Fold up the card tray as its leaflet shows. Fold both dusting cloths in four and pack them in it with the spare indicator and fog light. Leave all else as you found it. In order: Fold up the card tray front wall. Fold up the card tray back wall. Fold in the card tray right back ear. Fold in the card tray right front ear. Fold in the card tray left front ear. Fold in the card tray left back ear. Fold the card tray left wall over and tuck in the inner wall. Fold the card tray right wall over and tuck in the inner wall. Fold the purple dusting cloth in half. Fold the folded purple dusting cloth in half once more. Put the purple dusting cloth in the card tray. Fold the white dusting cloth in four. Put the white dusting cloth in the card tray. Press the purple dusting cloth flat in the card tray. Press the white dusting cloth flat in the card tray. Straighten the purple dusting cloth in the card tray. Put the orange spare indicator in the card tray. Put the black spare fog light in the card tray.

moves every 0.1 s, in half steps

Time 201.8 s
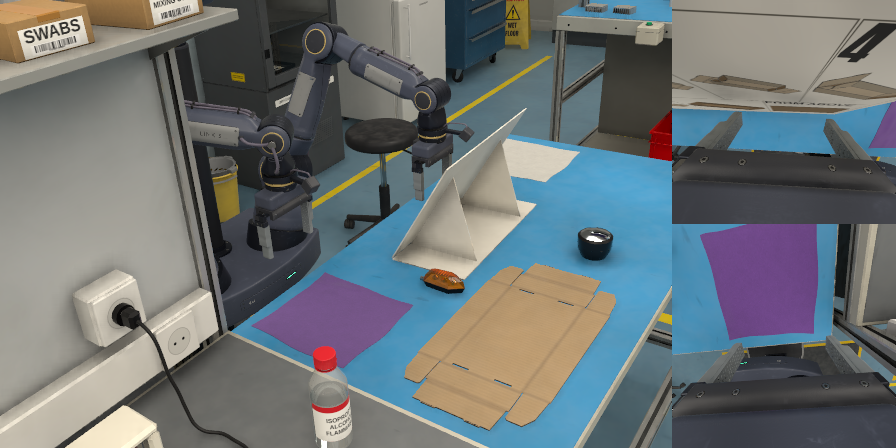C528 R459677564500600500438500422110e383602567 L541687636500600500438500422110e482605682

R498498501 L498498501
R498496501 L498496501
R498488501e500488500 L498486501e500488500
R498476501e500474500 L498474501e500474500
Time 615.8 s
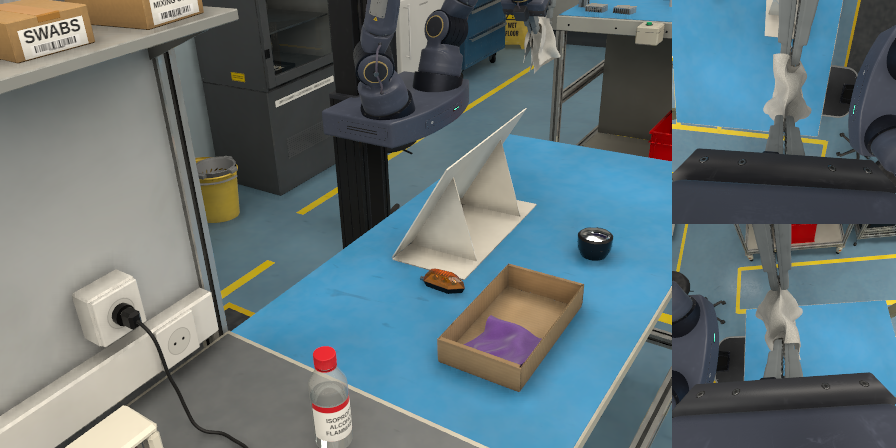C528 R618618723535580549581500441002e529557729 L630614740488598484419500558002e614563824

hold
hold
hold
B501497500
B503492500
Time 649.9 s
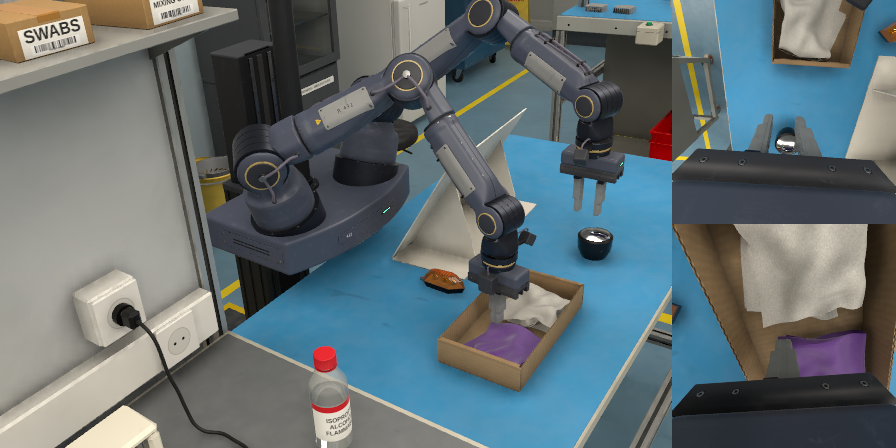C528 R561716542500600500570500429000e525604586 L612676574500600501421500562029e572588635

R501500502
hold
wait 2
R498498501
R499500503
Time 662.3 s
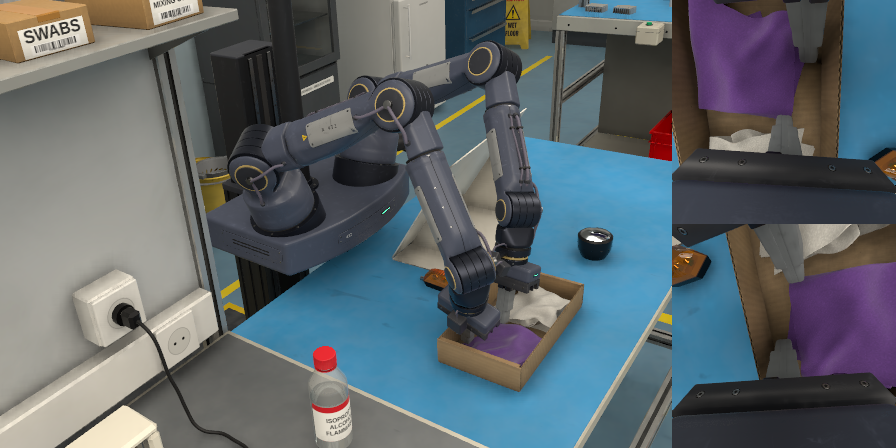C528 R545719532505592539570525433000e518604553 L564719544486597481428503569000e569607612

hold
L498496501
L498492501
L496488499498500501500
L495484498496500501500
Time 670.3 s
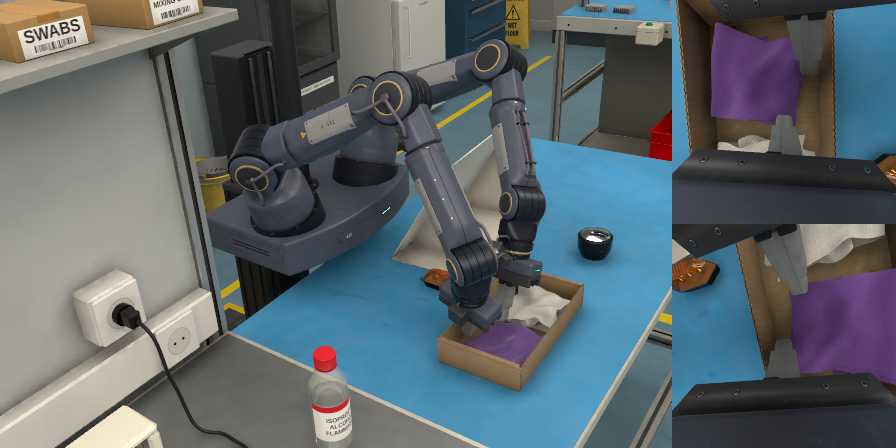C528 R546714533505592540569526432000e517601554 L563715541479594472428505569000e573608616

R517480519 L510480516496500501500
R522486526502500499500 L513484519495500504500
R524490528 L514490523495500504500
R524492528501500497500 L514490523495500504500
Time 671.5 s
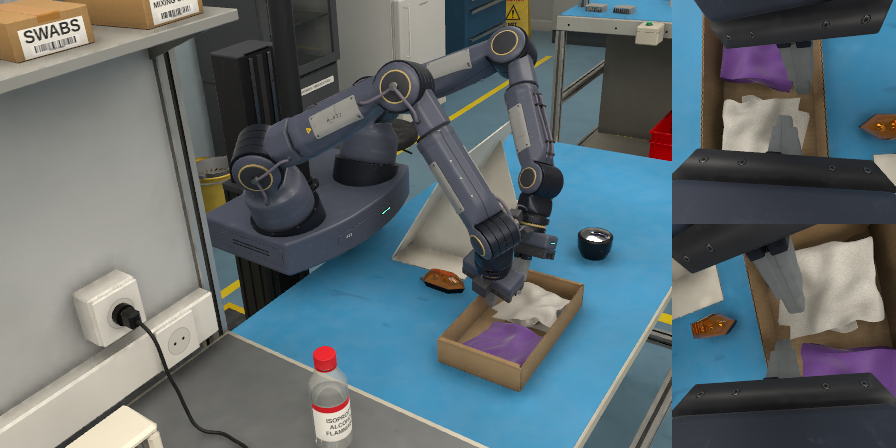C528 R560711550507590543569526433000e520599564 L573710555472588461427507568000e584607637

R517508532502500499500 L514510523495500504500
R515508533504500499500 L512512521495500504500
R513508527 L508512518495500504500
R510504524 L507508515
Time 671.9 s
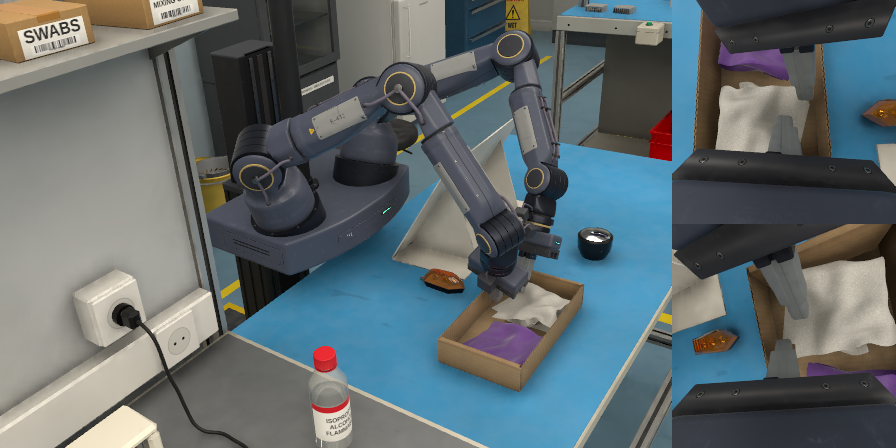C528 R563712556508589544569527433000e522601567 L575712559470586459427507568000e587611643

R508502518501500497500 L506506511498500501500
R504502511 L503504508498500501500
hold
hold
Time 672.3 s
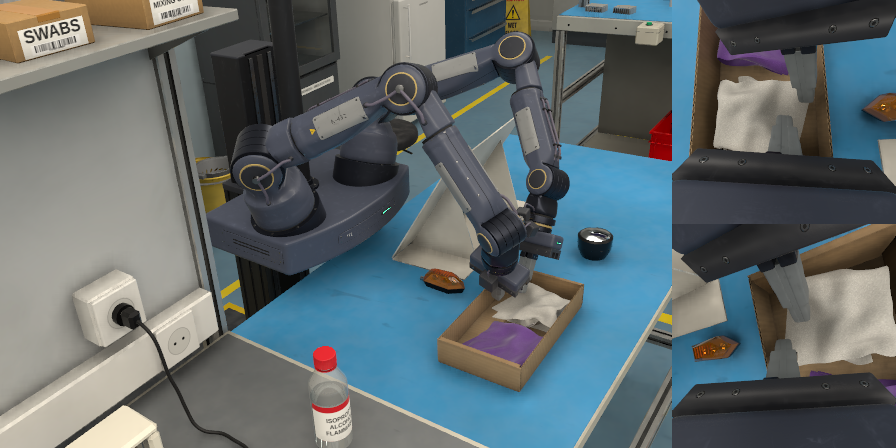C528 R565713559509589545569527433000e522601568 L576713560469585457427507568000e588613646

R498498501
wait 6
R498500501 L497500499
R498502501
R499504503 L498504501
R499506504 L498506501
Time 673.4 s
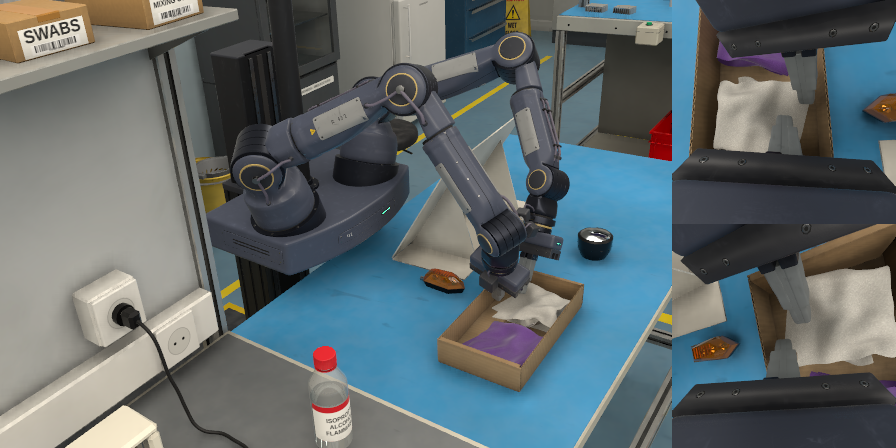C528 R565714559508589545569527433000e522602568 L576713560469585458427508568000e588613645

R499508504 L498508501
R499510504 L498510501
R499512504 L498510501
R499512504 L498510501
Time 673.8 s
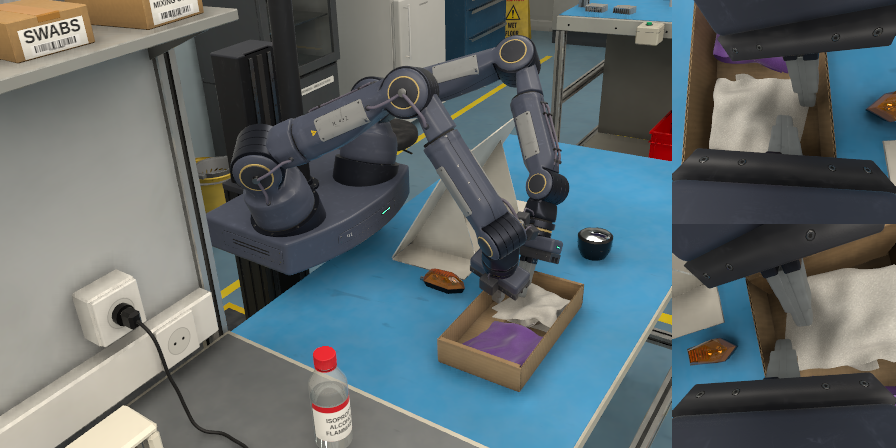C528 R565716560508589545569527433000e523603568 L576716560469585458427507568000e589615645

R499510503 L498508501
R496508501 L498508501
R496506501
L498502501
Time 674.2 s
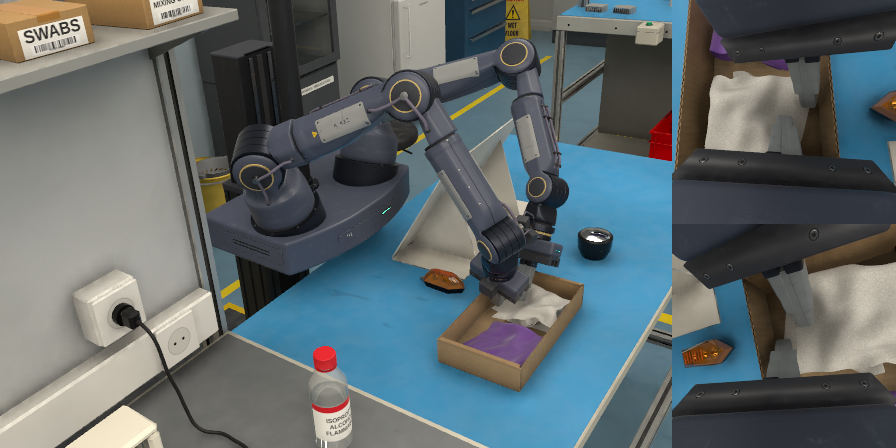C528 R565718560508589545569527433000e524605568 L576717560469585458427507568000e589616644

hold
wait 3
L498500501
hold
L498502501
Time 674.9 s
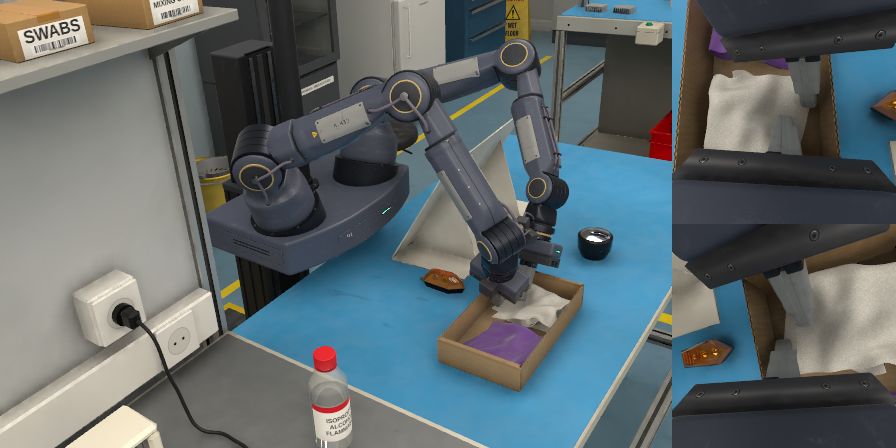C528 R565718560509589545569527433000e524605568 L576718560469585458427508568000e589616644

L497504499
L498504501
L498504501
L498498501
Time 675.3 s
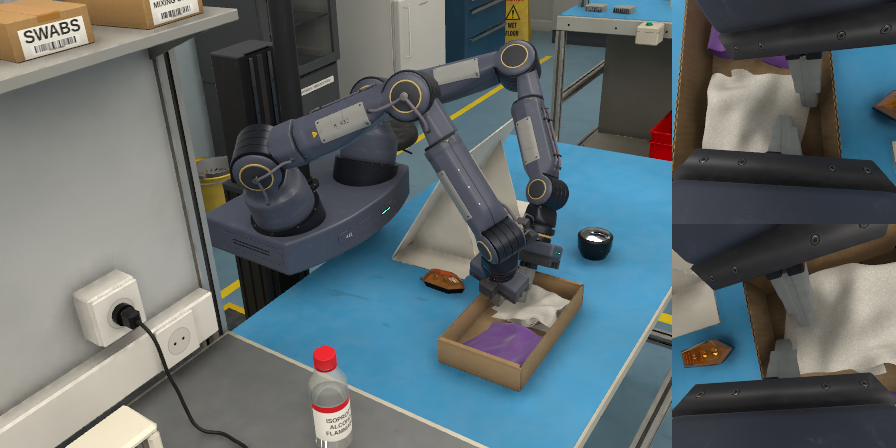C528 R565718560509589545569527433000e524605568 L576719560469585457427508568000e589617644

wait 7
L498500501
hold
hold
hold
L497500499
R498500501
R498502501
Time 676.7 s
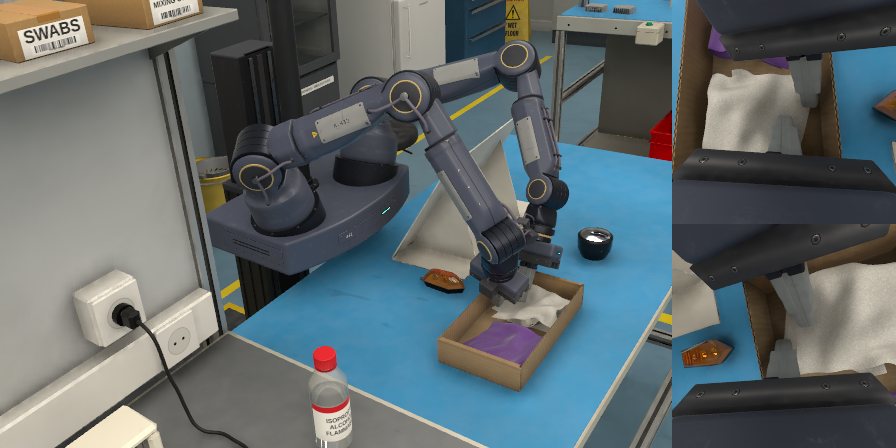C528 R565718560508589545569527433000e524605568 L576719560469585458427507568000e589617644

R498504501 L498500501
hold
R497502499
R497504499
hold
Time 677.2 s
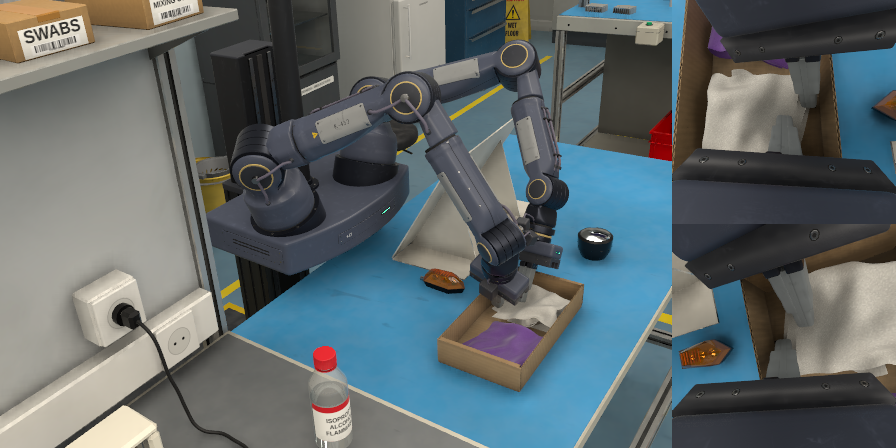C528 R565719560509589545569527433000e524606568 L576719560469585457427508568000e589617644

R498498501
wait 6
R498502501
hold
hold
R497502499
R497504499
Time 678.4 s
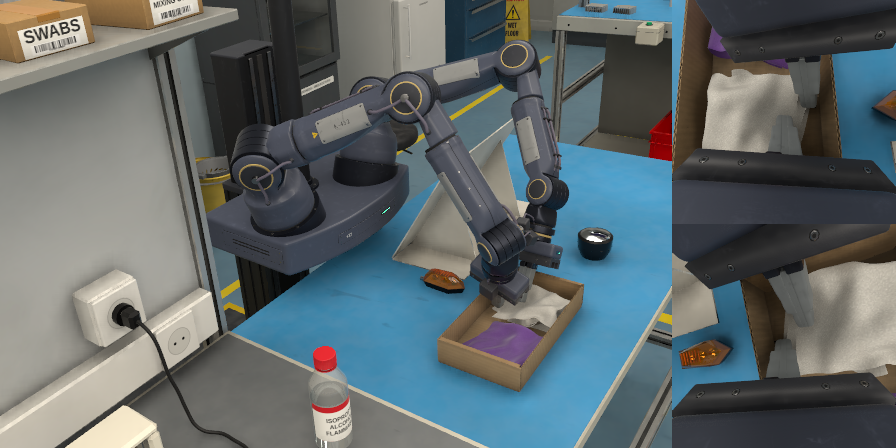C528 R565719560509589545569527433000e524606568 L576719560469585457427508568000e589617644

hold
R495502498
R494502494
R495504491
R495504491
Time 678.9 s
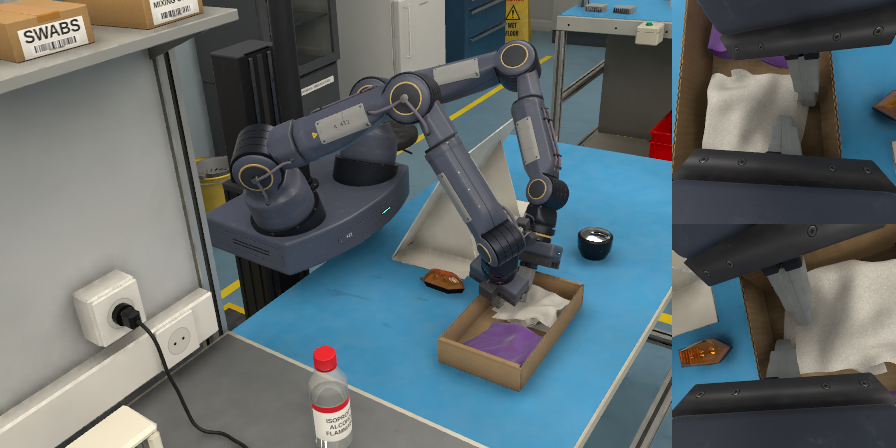C528 R565719560509589545570527433000e524606567 L576719560469585457427508568000e589617644

R493504492 L498502501
R492504490
R492504490 L498500501500500500500
R494504487
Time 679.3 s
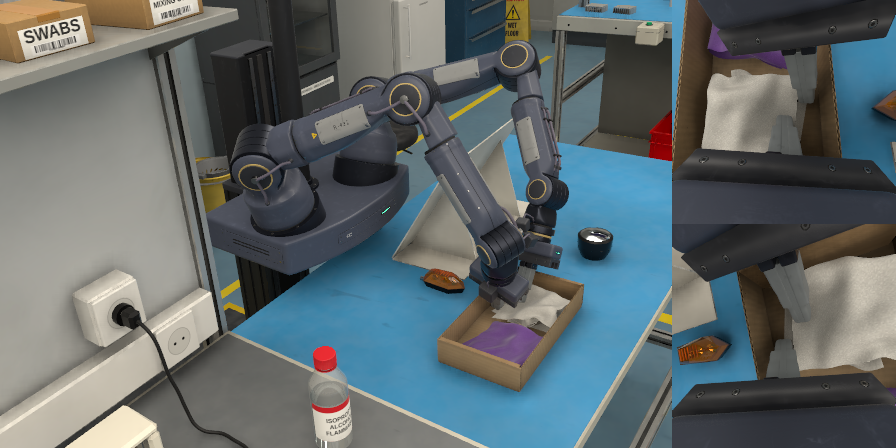C528 R565719559509589545570527433000e524606566 L576719560469585457427508568000e589617644

R494504489
R492504490
R493504492
R493504492
